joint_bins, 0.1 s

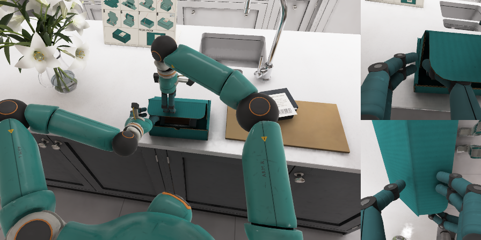R joints 117 24 -79 60 -76 93 61, 526 44 190, 8 0 -100, -100 1 -8, 50, tips 0 -34 145, 12 33 146, -12 33 146. L joints 101 62 -94 136 -153 84 21, 507 136 135, 87 0 -49, 1 -100 3, 7, tips 0 11 145, 12 -13 145, -12 -14 147. Torso joints 478. Base. Camera -23 -97 824, 59 12 -80, 14 -99 -5

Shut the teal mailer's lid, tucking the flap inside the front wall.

128 128 128 128 128 128 128 102 128 128 128 128 128 128 128 128 128 128 150 129 129 138 103 112 57 128 136 128 128 122 129 128 123 129 128 128 128 128
